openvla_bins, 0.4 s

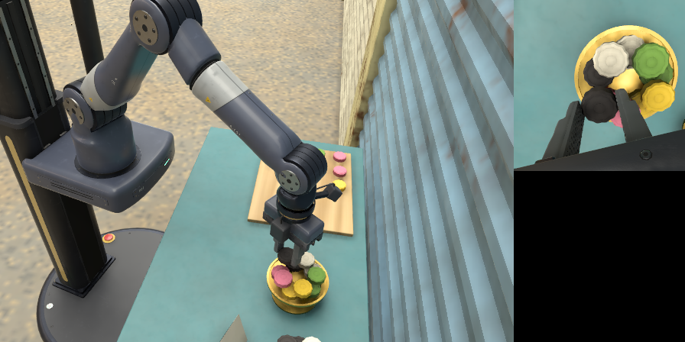R 62 164 862, -5 75 66, 70 50 -51, 36. Base. Camera 792, 5 -75 -65

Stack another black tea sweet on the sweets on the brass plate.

128 131 132 128 128 128 78 128 128 128
